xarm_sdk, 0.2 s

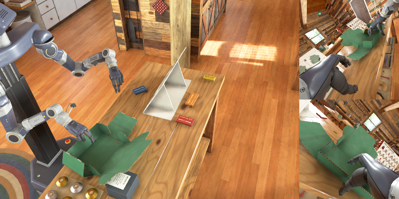R 510 -113 57, 24 -5 -97, 97 -4 25, 86, tips 15 -5 125, 24 95 127, 6 98 125, -10 40 66, -22 39 59. L 489 273 121, 17 -28 -94, -70 64 -32, 66, tips 15 -6 124, 24 -86 125, 6 -88 125, -10 -40 66, -21 -39 60. Base. Camera 1314 -792 1169, -36 66 -66, 91 41 -9
right.set_servo_cartesian([510.1, -112.6, 57.4, 165.7, 2.4, 86.9])
right.set_gripper_position(762)
right.move_thumb(15.3, -4.5, 124.5)
right.move_index(23.5, 95.0, 127.4)
right.move_middle(6.1, 98.1, 125.3)
right.move_ring(-9.7, 39.9, 66.1)
right.move_little(-21.6, 39.1, 59.5)
left.set_servo_cartesian([489.3, 273.5, 121.1, -161.4, -4.9, -133.7])
left.set_gripper_position(588)
left.move_thumb(15.3, -5.8, 124.3)
left.move_index(23.7, -86.4, 125.4)
left.move_middle(6.4, -87.9, 125.3)
left.move_ring(-9.8, -40.2, 65.9)
left.move_little(-21.3, -39.1, 59.9)
base.move(0.0, 0.0, 0.0)

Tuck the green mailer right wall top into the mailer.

right.set_servo_cartesian([500.6, -112.6, 57.4, 164.0, 1.1, 83.1])
right.set_gripper_position(764)
right.move_thumb(15.3, -3.5, 124.5)
right.move_index(23.5, 104.0, 125.4)
right.move_middle(6.1, 93.2, 125.3)
right.move_ring(-9.9, 40.4, 66.8)
right.move_little(-21.0, 39.3, 60.2)
left.set_servo_cartesian([503.8, 254.1, 130.5, -162.2, -14.2, -129.1])
left.set_gripper_position(501)
left.move_thumb(15.3, -11.9, 124.3)
left.move_index(23.7, -82.0, 125.3)
left.move_middle(6.4, -83.4, 125.3)
left.move_ring(-9.9, -40.0, 66.6)
left.move_little(-21.1, -39.1, 60.0)
base.move(0.0, -0.1, 0.0)
